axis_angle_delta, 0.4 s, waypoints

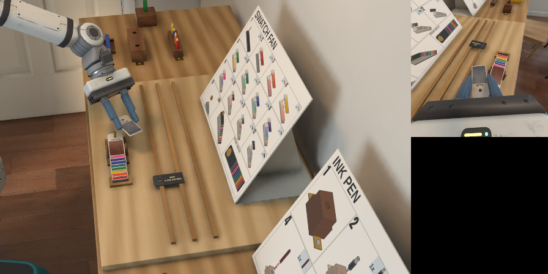R 563 68 83, 50 -56 -66, -75 -66 -2, 35. Camera 861 -1154 1003, -7 79 -61, 100 9 0

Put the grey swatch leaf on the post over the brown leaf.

position: -1.8 -2.0 -0.1; rotation: -0.01 0.01 -1.00 17.8; gripper: 2.5
